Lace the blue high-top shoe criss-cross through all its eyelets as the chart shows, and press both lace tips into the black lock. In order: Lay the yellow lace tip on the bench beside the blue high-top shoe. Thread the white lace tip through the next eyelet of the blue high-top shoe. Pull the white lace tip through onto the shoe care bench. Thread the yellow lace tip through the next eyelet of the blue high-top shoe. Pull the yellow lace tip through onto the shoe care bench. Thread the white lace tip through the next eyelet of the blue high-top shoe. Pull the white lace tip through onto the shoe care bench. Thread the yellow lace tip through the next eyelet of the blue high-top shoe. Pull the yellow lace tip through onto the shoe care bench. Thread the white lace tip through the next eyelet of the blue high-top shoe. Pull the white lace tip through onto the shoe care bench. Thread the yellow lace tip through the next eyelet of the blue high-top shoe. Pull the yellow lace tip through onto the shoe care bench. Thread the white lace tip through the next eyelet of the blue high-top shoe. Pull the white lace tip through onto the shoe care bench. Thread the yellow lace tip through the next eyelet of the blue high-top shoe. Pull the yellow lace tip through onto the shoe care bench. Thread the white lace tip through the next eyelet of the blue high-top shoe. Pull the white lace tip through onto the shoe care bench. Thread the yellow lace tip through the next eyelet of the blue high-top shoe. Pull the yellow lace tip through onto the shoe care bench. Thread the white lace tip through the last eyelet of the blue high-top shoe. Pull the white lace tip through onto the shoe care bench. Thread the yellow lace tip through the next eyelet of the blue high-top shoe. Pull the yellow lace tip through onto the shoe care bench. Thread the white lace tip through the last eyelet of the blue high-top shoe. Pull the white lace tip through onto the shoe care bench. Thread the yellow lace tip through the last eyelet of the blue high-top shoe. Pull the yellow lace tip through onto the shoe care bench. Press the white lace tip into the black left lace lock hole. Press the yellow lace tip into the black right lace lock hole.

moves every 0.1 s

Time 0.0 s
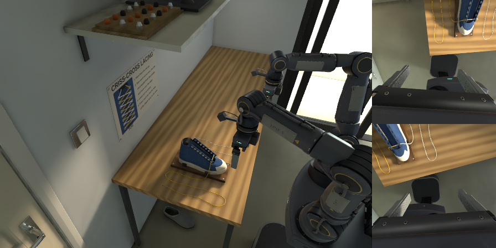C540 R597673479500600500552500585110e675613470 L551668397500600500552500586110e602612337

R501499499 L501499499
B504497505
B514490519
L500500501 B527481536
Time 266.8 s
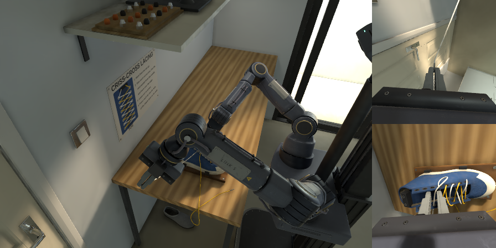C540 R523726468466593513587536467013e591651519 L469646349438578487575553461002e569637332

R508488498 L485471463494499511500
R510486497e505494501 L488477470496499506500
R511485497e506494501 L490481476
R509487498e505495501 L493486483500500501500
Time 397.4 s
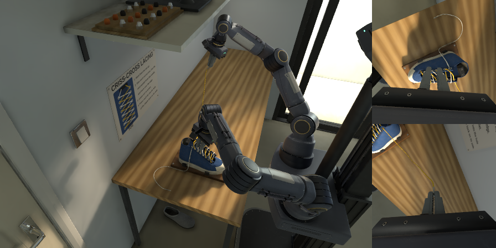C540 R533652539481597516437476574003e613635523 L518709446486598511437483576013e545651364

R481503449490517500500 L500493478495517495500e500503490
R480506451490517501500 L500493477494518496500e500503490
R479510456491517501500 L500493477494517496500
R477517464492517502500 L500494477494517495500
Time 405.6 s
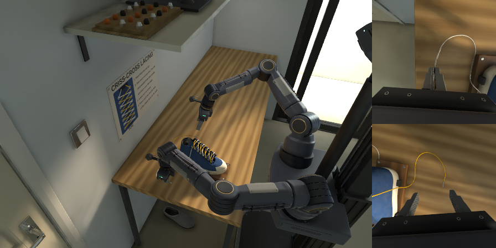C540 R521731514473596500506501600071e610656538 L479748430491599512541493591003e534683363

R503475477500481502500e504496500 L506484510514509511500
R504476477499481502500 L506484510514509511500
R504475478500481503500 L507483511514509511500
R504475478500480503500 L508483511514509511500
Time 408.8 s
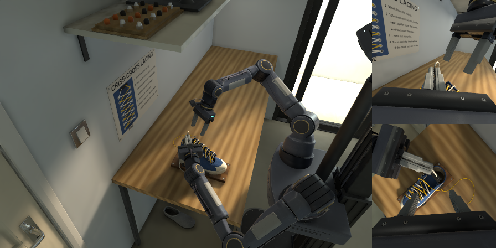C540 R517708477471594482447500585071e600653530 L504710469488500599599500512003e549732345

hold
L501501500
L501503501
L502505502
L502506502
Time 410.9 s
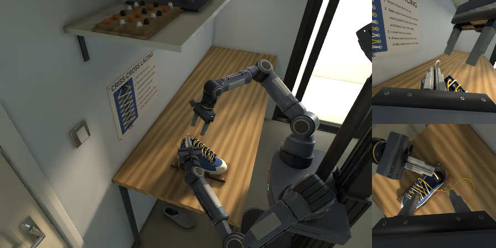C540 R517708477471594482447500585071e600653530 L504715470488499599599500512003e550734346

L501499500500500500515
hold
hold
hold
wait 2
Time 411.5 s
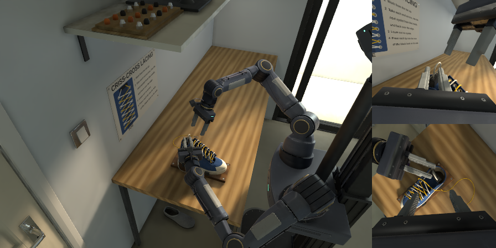C540 R517708477471594482447500585071e600653530 L504715470488499599599500512018e550734346

R502499502 L502499498
R504498507 L502499495
R508497517 L502499489
R512496529 L503498482
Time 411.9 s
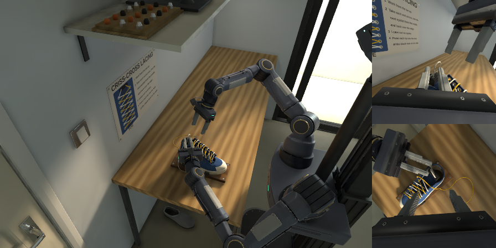C540 R518708480471594482447500585071e603652531 L505715468488499599599500512018e551734344

R513498536500502499494 L504498477
R512502540500504498500e519503514 L505497472
R507508536500508497500e511506510 L504496472498500500500
R502516530500512495500 L502494476495500500500
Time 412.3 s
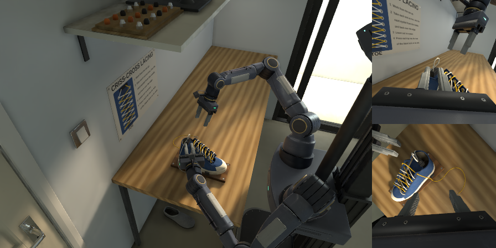C540 R523709495472595483452501588065e611653537 L506714457488500599599500512018e555734336

R498522525501515494494 L499492482491500499500
R495525522501516494500 L496490488487500498500
R493527521501517493494 L495488492484500498500
R492528522501518493500 L494486495482500498500
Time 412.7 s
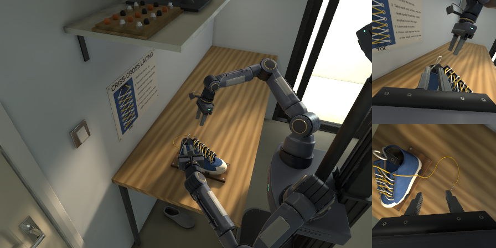C540 R521719505478597489472504596053e608655536 L504711451488517598599500512018e551716328

R493528521501519493494e483514497 L493486495481500497500
R494527521501518493500e483516497 L492486495481500497500
R494528521501518493494e482516496 L493486495481500498500
R493527520501517493500e482516495 L493486495481500498500e492454515
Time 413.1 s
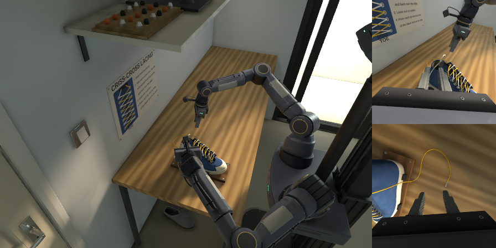C540 R518731514486599495498505600041e601661535 L501706449489543590599500512018e546691329

R493527520501518493494e481518494 L493485495481500498500e493456518
R493527519501518494500e481519493 L493486495481500497500
R494525518502517494496e483520493 L497490498481499497540
R495522517501515494500e483519492 L503495502482498497540
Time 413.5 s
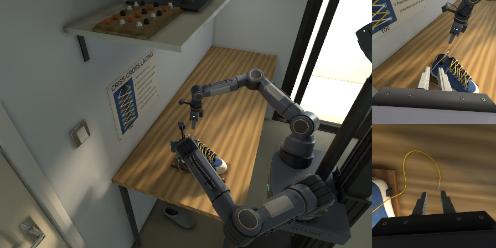C540 R515742522495600498524503597031e594668533 L498701448491565575599499513018e544674337

R496518514501512495500 L508501507482497497540
R498512509501508497500 L513508512482496497540
R499506504 L517510516482494497537
L520512518482493497500
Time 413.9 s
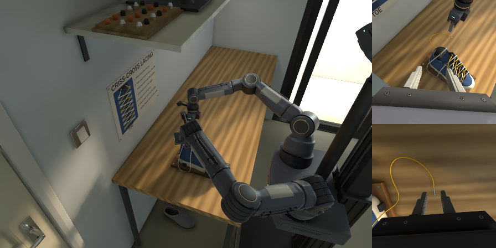C540 R513748526501600500536500593031e590673531 L502703452490583556598499518058e543661350

L519512517483494497500
L517511514485495497500
L513509511489496497500
R501499499 L510506507493497498500
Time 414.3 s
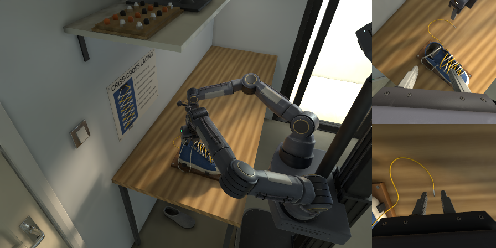C540 R513748526500600500536500593031e590673530 L509708458490593536597500526070e543655364

L506503504496498499500
hold
hold
hold
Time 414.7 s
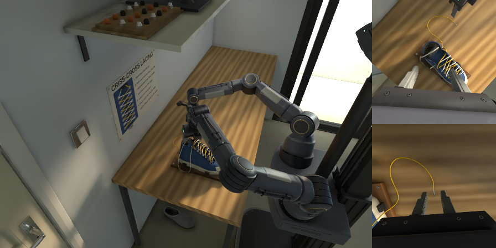C540 R513748526500600500536500593031e590673531 L510709460491594533596500528070e543654367

R502503499500500500494
R503509498
R504517497
R505523497500499500494
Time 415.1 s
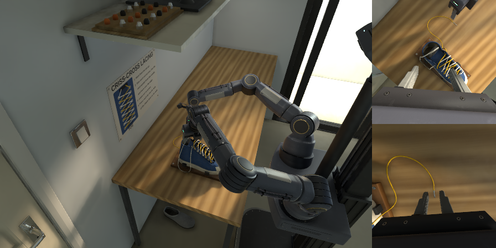C540 R514753525501600500536500593019e590674531 L510709460491594533596500528070e543654367

R505526497
R504525497500499501500
R503520497
R503512499
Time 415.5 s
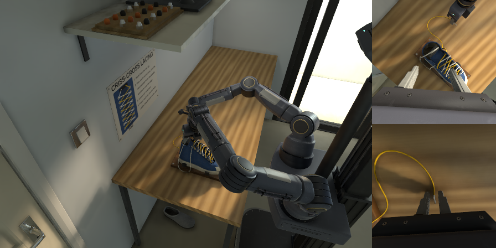C540 R515762525500600500534500594018e590678532 L510709460491594533596500528070e543654367

R502507499
R501504499e498507500
Re500507501
hold
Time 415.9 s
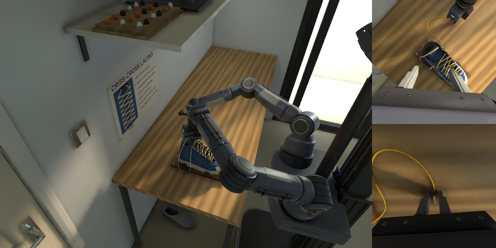C540 R515764525500600500534500594018e590680532 L510708460491594533596500528070e543654367

hold
R501500500500500500494
hold
hold
hold
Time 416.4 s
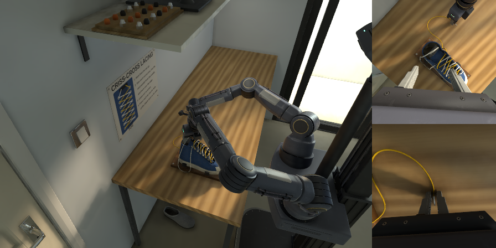C540 R515764525500600500534500594013e590680532 L510709460491594533596500528070e542654367

R500500499500500500496
hold
R500500498500500500497
hold
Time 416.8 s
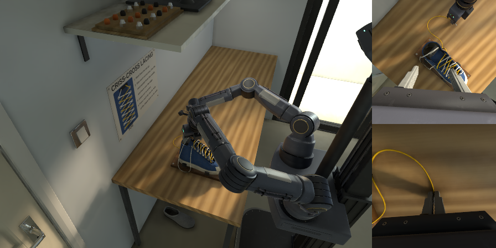C540 R515764525500600500535500594003e590681532 L510709460491594533596500528070e542654367

hold
hold
R501494499500500500497
R501488499
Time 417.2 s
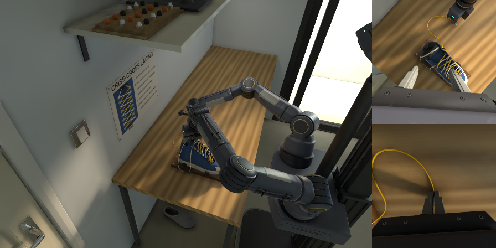C540 R515763525500600500535500594003e590680532 L510709460491594533596500528070e542654367

R501477499500499502500
R501470497499498504504
R500468494498496507500
R499472492498495510500
